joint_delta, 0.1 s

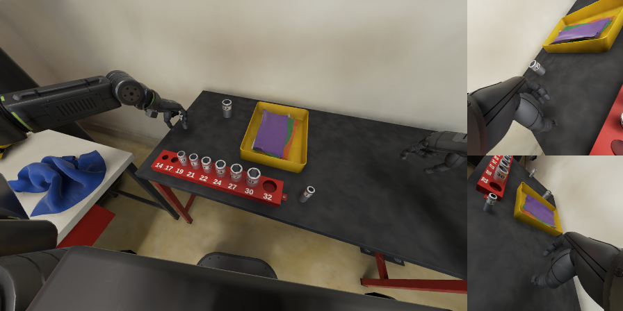R joints 90 98 -80 111 108 -64 -37, 419 -419 178, 10 -10 -99, 70 71 0, 25, tips 12 13 105, 13 66 105, 5 37 62, -8 34 56, -18 33 50. L joints 105 67 -109 104 92 -47 4, 539 275 119, -1 0 -100, -84 54 1, 33, tips 12 -16 104, 20 -62 106, 5 -62 105, -9 -34 55, -18 -33 49. Torso joints 589. Base. Head 8 52. Camera 127 10 503, 61 9 -79, 14 -99 0

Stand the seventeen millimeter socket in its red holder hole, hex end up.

R500500500500500500500499t500500500i500500500m500500500r500500499l500500500 L475449516392543507442502t500501501i500499499m500499500r500500500l500500499 B500500500 E500500
